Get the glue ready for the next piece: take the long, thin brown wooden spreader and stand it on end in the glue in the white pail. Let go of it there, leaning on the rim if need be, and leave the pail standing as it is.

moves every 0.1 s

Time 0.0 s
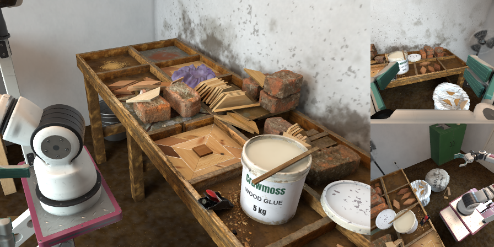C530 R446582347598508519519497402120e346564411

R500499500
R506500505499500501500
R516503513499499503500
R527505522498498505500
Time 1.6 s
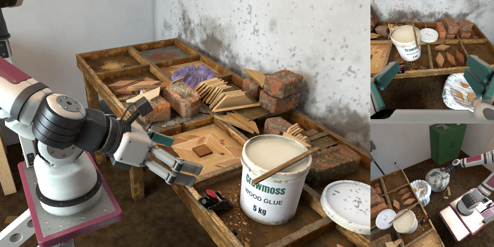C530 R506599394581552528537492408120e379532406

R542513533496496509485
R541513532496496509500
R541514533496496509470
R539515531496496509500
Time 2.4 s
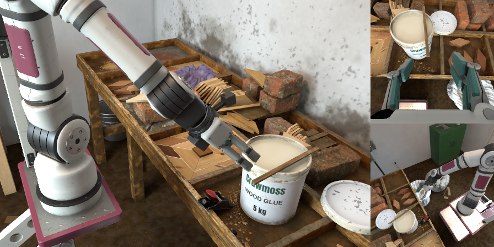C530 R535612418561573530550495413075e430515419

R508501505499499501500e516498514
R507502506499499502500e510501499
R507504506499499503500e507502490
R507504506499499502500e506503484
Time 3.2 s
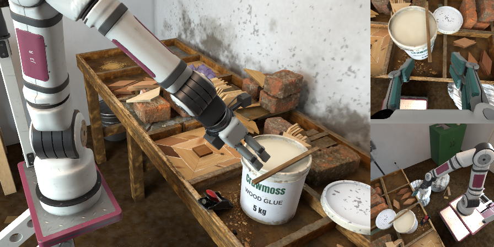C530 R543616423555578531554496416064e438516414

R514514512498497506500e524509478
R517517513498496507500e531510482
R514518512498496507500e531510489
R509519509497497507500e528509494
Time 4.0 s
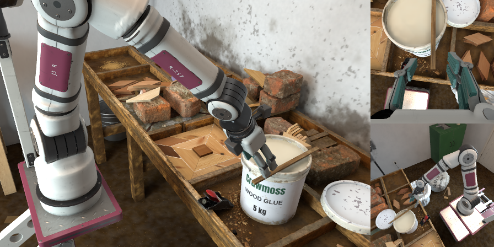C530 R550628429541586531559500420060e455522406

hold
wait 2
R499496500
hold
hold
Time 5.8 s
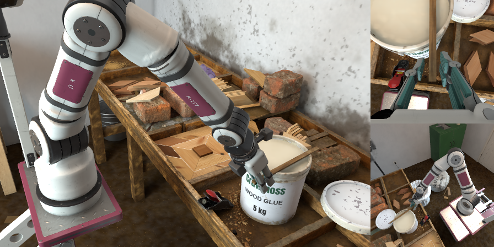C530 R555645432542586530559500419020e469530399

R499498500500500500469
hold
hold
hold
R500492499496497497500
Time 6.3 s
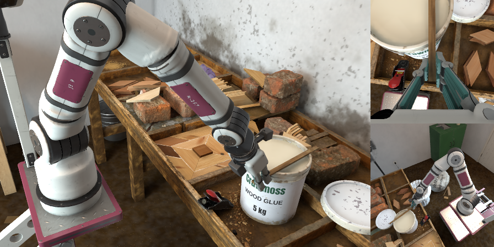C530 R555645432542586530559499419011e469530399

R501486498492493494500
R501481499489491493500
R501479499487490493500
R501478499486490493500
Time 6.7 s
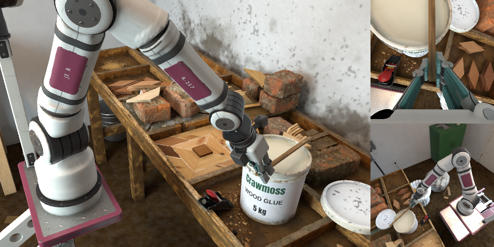C530 R556637431547585521569479431011e464525407

R501478498486490493500
R501478498486490493500
R501477498485489493500
R501477498485489494500e486492516
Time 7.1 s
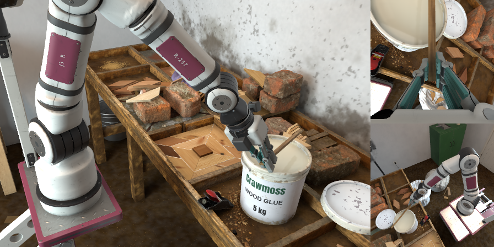C530 R556629430553584512575460447011e458520417

R501478499485490495500e486494512
R502478498485490495500
R502478499485490496500
R501478498485490496500e488495512
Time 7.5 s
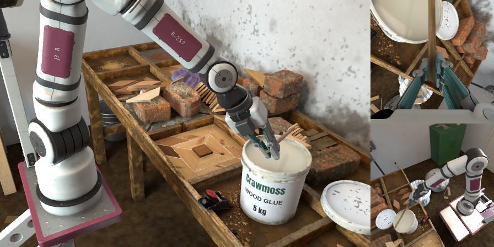C530 R557618430558581500578444473011e452517423

R501478498484490496500e487496508
R501478497484491497500e488496508
R501477498484490498500e489497508
R501477498484490498500e489497507
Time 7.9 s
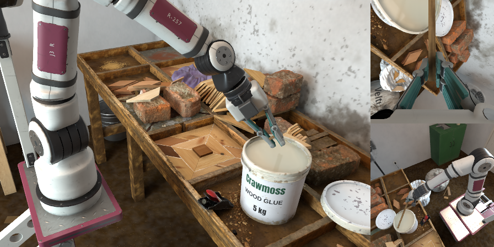C530 R558609429562578490578437500011e446515427

R501478498484491498500e490498506
R501478498484492499500e491498507
R501478498484492499500
R501482498486493499500
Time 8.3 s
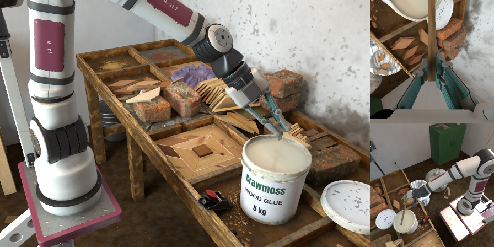C530 R559600428565573479575439525011e442515430

R500485499489494500500
R499491499494497500500
hold
hold
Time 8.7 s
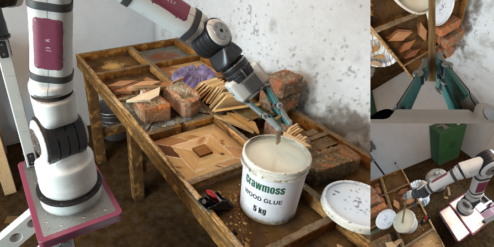C530 R559598428566571476574442533011e441514432

hold
hold
R502502505495497501500
R505506511490495501500
R507509516487494501500
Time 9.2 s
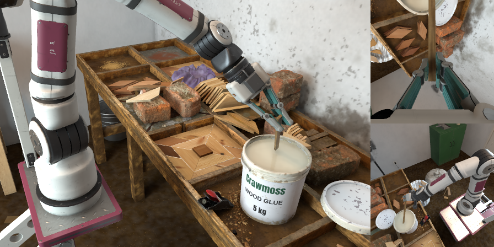C530 R560599430566570473574445540011e444515430

R508511520484493501500
R509513522483493501500
R509514524483493501500
R509517526483493502500
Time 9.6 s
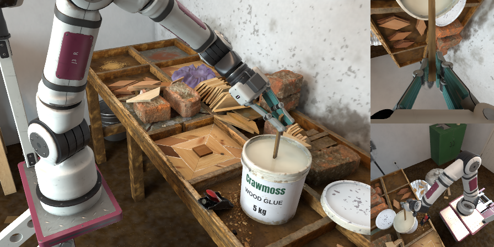C530 R565606441569562463568462562011e459519424

R508519526483493503500
R507521527483493504500
R507522528484494504500e550527505
R507524528484495504500e553533505
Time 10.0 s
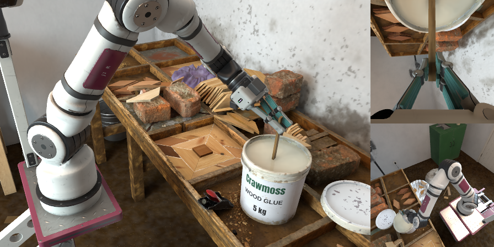C530 R569617454569556454564483575011e481529425

R506522525486495503500e548536506
R505518521489496502500e538532505
R503512513492498502500e524521507
R501506506
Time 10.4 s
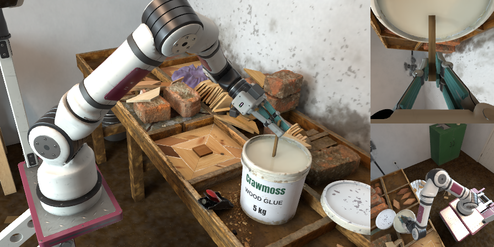C530 R571624462569551449560498580011e497542428

hold
hold
hold
R499498500
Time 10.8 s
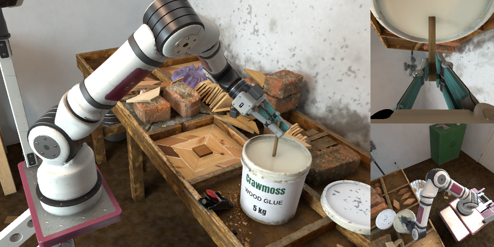C530 R571624462569551449560498580011e498543428

hold
R499498500500500500534
hold
hold
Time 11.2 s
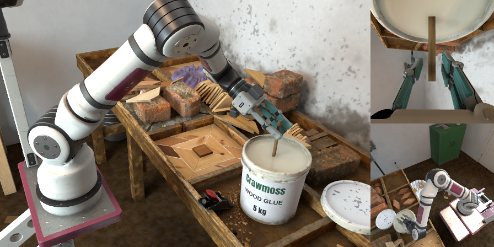C530 R571624462569551449560498580046e498543428

hold
hold
hold
R495494502500500500535
R488485507
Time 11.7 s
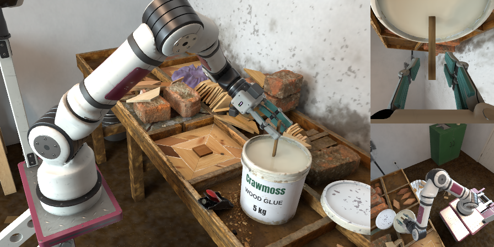C530 R571624462569551449560498580050e498542429

R482473512500500500540
R481464513500500500540
R482458512500500500530
R484456511e472478504
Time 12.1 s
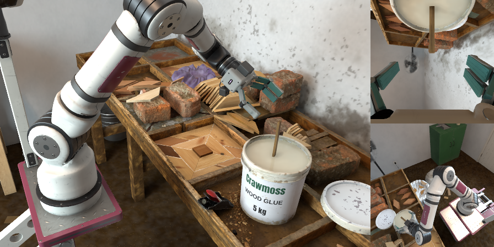C530 R563610468569551449560498580120e489535430

R487459508
R491468505
R495479503
hold
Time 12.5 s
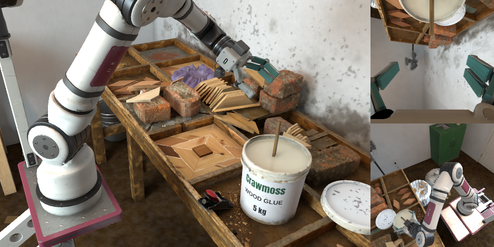C530 R559596471569551449560498580120e480528431

R499497500
hold
hold
hold
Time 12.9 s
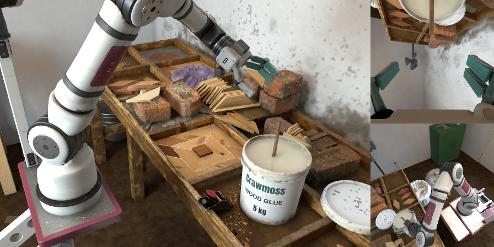C530 R559596471569551449560498580120e480528431

hold
hold
hold
hold
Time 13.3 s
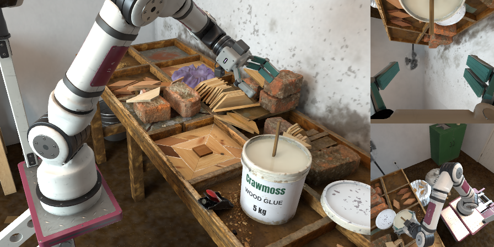C530 R559596471569551449560498580120e480528431

done
